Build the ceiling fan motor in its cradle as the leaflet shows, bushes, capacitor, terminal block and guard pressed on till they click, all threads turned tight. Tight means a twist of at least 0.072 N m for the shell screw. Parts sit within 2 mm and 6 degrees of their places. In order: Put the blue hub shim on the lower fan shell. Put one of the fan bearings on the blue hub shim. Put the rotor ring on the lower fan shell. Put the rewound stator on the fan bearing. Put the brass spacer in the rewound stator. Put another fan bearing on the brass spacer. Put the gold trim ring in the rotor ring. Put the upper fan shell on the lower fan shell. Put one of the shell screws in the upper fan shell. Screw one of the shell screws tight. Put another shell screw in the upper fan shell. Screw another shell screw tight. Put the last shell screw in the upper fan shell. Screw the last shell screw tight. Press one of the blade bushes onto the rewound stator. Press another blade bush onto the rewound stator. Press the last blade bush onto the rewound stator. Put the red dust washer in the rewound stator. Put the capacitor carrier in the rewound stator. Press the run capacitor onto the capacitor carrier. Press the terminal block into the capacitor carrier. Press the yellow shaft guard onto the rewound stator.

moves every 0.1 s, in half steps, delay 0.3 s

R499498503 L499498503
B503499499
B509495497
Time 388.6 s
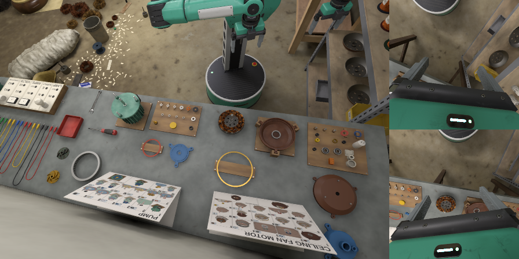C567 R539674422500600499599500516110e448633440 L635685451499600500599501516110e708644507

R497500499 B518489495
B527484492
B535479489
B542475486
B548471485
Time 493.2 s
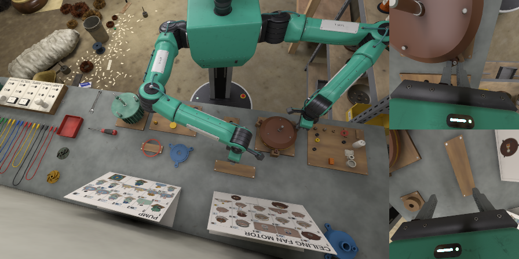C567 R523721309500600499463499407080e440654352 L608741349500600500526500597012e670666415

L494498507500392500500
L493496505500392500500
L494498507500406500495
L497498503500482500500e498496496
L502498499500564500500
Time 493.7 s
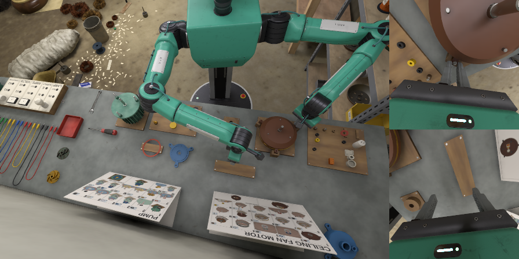C567 R523721309500600499463499407080e440654352 L607741351499600500424500565012e670667417

L504498498499602498500
L503498497499610498497
L500498496500610500500e496494491
L500498496500608500500
L498498496500608500500
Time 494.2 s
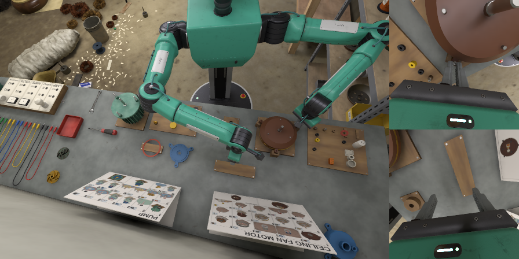C567 R523721309500600499463499407080e440654352 L608741351500600500452500588008e670667417

L498498496500592500504
L498498501500518500500
L500498504499436498500e498496496
L499498509499398498500
L498496510500392500500
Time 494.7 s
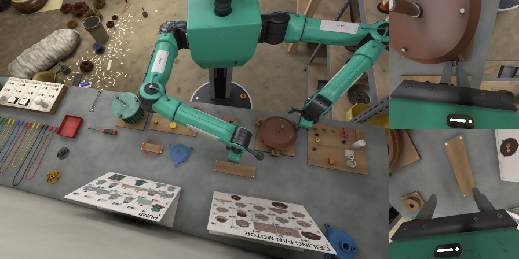C567 R523721309500600499463499407080e440654352 L608741349499600500533500594012e670667416

L497498508500392500500e500500500
L494498507500392500500
L494498507500392500500
L494498507500406500495
L497498503500482500500e498494494
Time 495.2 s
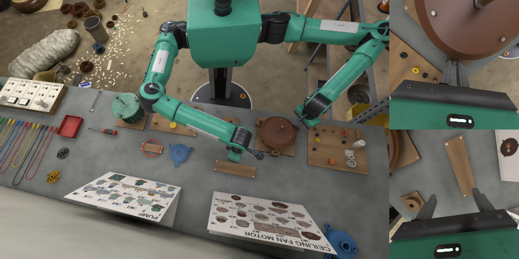C567 R523721309500600499463499407080e440655352 L608741351500600500439500579012e670667416

L502498499500564500500
L503496497498602501500
L503498497498608501500
L500498496499608498500e495496489
L500498496499608498500
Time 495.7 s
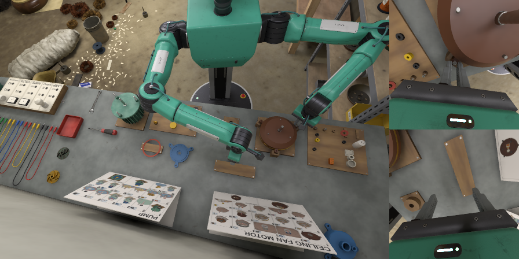C567 R523721309500600499463499407080e440654352 L608741351499600500443500582011e670667417

L498498494500608500500
L497498497500592500504
L498498501500518500500e497494493
L500498504500436500500
L499496507500398500500
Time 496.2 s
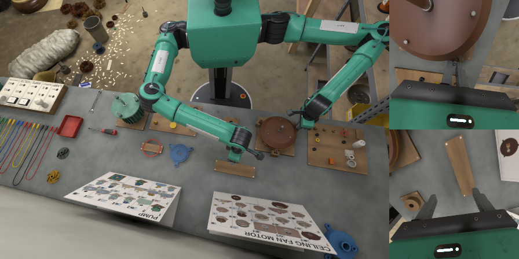C567 R523721309500600499463499407080e440654352 L608741349500600500537500593012e670667415

L498498510500400500500
L499498507499438498500
L499498503499478498500
hold
hold
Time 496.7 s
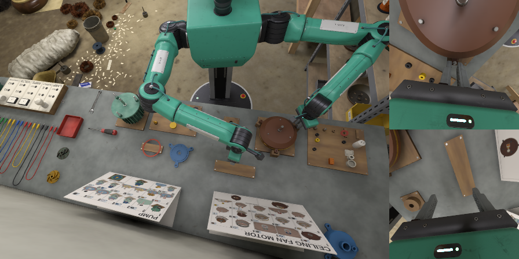C567 R523721309500600499463499407080e440654352 L608741351500600500470500595013e670667416

L498498505500456500500e499494498
L494498507500410500500
L492498508500394500500
L494498507500406500495
L499498503500482500500e498496496
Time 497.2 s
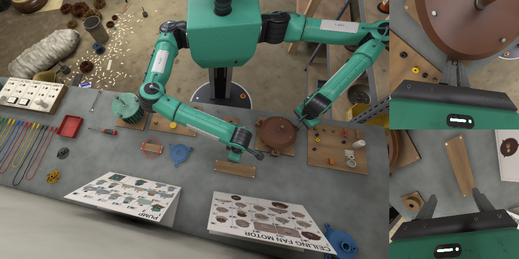C567 R523721309500600499463499407080e440654352 L608741351500600500447500585013e670667416

L502498499498564501500
L503498497498602501497
L502498495500608500500
L500498496499608498500e495494489
L500498496499608498500
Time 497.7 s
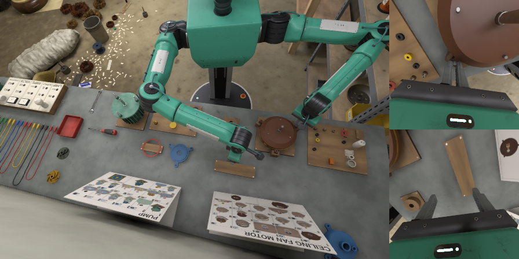C567 R523721309500600499463499407080e440654352 L608741351499600499443500582008e670667417

L498498494500608500500
L497498497500594500504
L498498501500518500500
L500496504500436500500e500496500
L499496507500398500500
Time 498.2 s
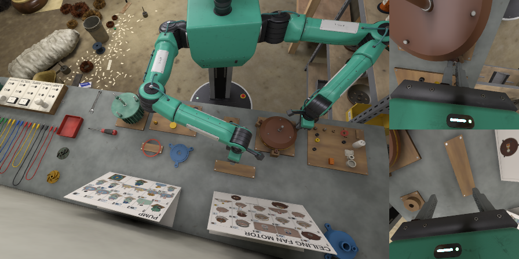C567 R523721309500600499463499407080e440654352 L608741349499600500537500593012e670667415

L498496510499392498500
L498498510500392500500e501502502
L495498509500392500500e499494498
L494498507500392500500
L493498505500408500495
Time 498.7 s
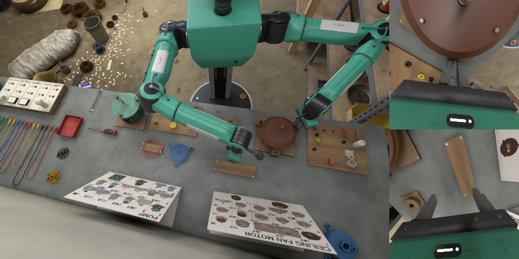C567 R523721309500600499463499407080e440654352 L608741351499600500457500590012e670667417

L499498503500482500500
L502498499499564498500
L503498497499600498500
L503498497500608500497e498494494
L500498496500608500500
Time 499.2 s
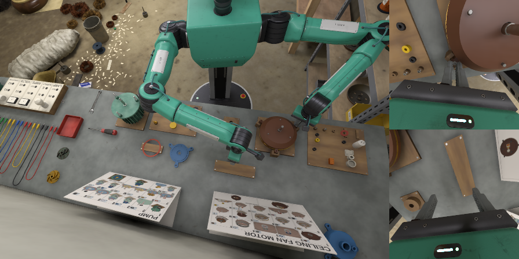C567 R523721309500600499463499407080e440654352 L607741351500600500428500569008e670667417

L500498496500608500500
L498498494498608501500
L498498496498594501504e497494493
L498498501499518498500
L498498505499436498500
